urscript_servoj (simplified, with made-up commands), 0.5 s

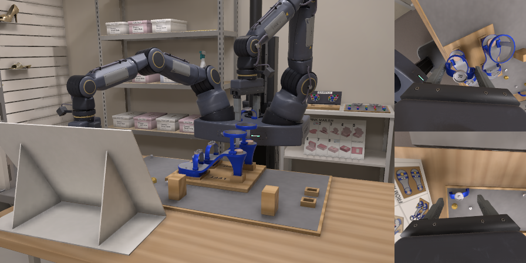R joints 9 70 -11 28 -9 78 71, 675 -352 884, 0 0 -100, -99 -12 0, 82. L joints -39 26 -17 110 -14 55 93, 392 86 993, 0 0 -100, 88 -48 -1, 73. Torso joints 530. Base. Camera 1524 409 1199, -89 -40 -22, -40 91 -2
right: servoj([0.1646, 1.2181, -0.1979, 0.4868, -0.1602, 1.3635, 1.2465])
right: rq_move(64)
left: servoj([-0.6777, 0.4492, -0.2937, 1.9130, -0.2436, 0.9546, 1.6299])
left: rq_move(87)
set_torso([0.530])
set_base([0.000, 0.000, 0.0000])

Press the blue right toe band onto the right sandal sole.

right: servoj([0.1645, 1.2172, -0.1978, 0.4882, -0.1600, 1.3627, 1.2465])
left: servoj([-0.8846, 0.7580, -0.3005, 1.7846, -0.1062, 0.8346, 2.1526])
left: rq_move(110)
set_base([0.000, 0.000, 0.0002])
